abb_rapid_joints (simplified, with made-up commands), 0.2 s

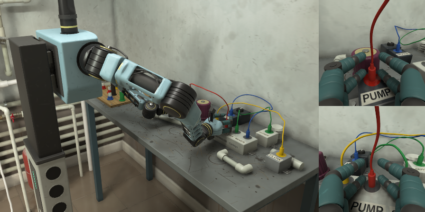R joints 61 56 -112 86 -67 -52 -118, 607 -295 934, 98 18 -3, 18 -98 0, 21, tips 18 -20 131, 19 18 130, -19 19 131, -19 -19 131. L joints 56 5 -106 68 -41 -63 -150, 601 -68 934, 97 -25 -4, -25 -97 -1, 21, tips 19 19 131, 19 -18 131, -19 -19 131, -19 19 131. Torso joints 775. Base. Camera -323 -1155 1511, 52 77 -38, 83 -56 -2
T_ROB_R: MoveAbsJ [60.8,56.1,-112.1,86.4,-67.4,-52.3,-117.6], v10, fine, tool0;
T_ROB_R: g_MoveTo 21.3;
T_ROB_R: Set_thumb [18.4,-19.6,130.9];
T_ROB_R: Set_index [18.6,18.0,130.4];
T_ROB_R: Set_middle [-18.6,18.9,131.0];
T_ROB_R: Set_ring [-18.6,-19.1,130.6];
T_ROB_L: MoveAbsJ [55.5,5.3,-106.4,67.7,-41.5,-62.9,-149.6], v10, fine, tool0;
T_ROB_L: g_MoveTo 21.4;
T_ROB_L: Set_thumb [18.6,19.4,130.8];
T_ROB_L: Set_index [18.6,-18.2,130.6];
T_ROB_L: Set_middle [-18.6,-18.6,130.9];
T_ROB_L: Set_ring [-18.6,18.9,131.0];
Set_torso [774.5];
Set_base [0.0,0.0,0.0];

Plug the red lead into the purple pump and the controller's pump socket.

T_ROB_R: MoveAbsJ [60.7,56.2,-112.2,86.6,-67.4,-52.4,-117.7], v10, fine, tool0;
T_ROB_R: g_MoveTo 24.3;
T_ROB_R: Set_thumb [18.4,-20.0,131.3];
T_ROB_R: Set_index [18.6,20.0,130.4];
T_ROB_R: Set_middle [-18.6,21.8,130.8];
T_ROB_R: Set_ring [-18.6,-20.2,130.6];
T_ROB_L: MoveAbsJ [55.5,5.5,-106.5,68.0,-41.5,-63.1,-149.6], v10, fine, tool0;
T_ROB_L: g_MoveTo 25.2;
T_ROB_L: Set_thumb [18.6,20.4,130.9];
T_ROB_L: Set_index [18.6,-20.3,130.6];
T_ROB_L: Set_middle [-18.6,-20.6,130.9];
T_ROB_L: Set_ring [-18.6,20.9,131.0];
Set_base [0.1,0.0,0.0];
